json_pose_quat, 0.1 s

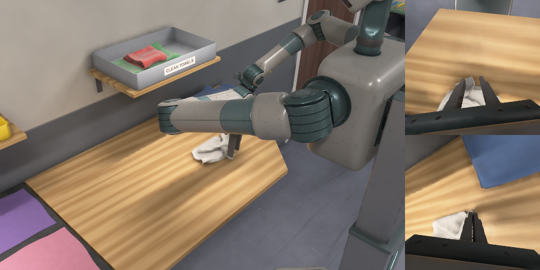R 637 -165 72, 31 23 -92, -40 -85 -34, 3. L 501 -42 56, 11 -2 -99, -22 97 -5, 42. Base. Camera -295 1004 1015, 56 -61 -56, -73 -68 0
{"right": {"position": [0.637, -0.165, 0.072], "rotation": [0.149, -0.953, 0.228, -0.129], "gripper": 0.003}, "left": {"position": [0.501, -0.042, 0.056], "rotation": [0.054, -0.114, 0.992, -0.017], "gripper": 0.042}, "base": [0.000, 0.000, 0.000]}

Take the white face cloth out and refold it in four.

{"right": {"position": [0.636, -0.165, 0.073], "rotation": [0.173, -0.951, 0.221, -0.132], "gripper": 0.006}, "left": {"position": [0.511, -0.046, 0.030], "rotation": [0.058, -0.128, 0.990, -0.019]}}
